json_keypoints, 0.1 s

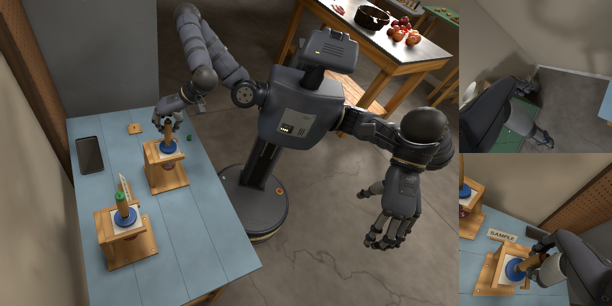R 323 -451 280, 0 0 -100, 28 -96 0, 19, tips 15 29 124, 23 63 125, 6 63 125, -10 43 56, -22 42 51. L 594 85 450, 0 0 -100, -100 0 0, 96, tips 15 12 123, 21 -106 124, 4 -106 125, -13 -107 122, -28 -104 102. Base. Camera 904 -267 915, -65 4 -76, -16 97 19
{"right": {"points": [322.5, -451.3, 399.8, 317.6, -432.2, 279.8, 328.4, -469.6, 279.8], "thumb": [14.9, 28.7, 123.9], "index": [23.4, 62.6, 125.4], "middle": [5.6, 62.9, 125.1], "ring": [-9.8, 42.8, 56.2], "little": [-21.8, 41.9, 51.2]}, "left": {"points": [593.8, 85.4, 570.3, 535.7, 85.4, 450.4, 651.7, 85.4, 450.3], "thumb": [15.1, 12.0, 123.1], "index": [21.1, -105.6, 124.2], "middle": [3.9, -106.2, 125.3], "ring": [-12.6, -106.9, 121.5], "little": [-28.2, -104.4, 102.2]}, "base": [0.0, 0.0, 0.000]}

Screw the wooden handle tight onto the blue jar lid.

{"right": {"points": [322.2, -450.5, 395.6, 319.4, -438.5, 275.7, 326.1, -461.7, 275.6], "thumb": [16.2, 47.7, 118.0], "index": [22.6, 53.5, 122.4], "middle": [5.4, 53.5, 121.8], "ring": [-9.9, 43.1, 56.1], "little": [-21.4, 41.9, 51.1]}, "left": {"points": [593.8, 85.3, 570.3, 535.8, 85.4, 450.3, 651.8, 85.3, 450.3]}}
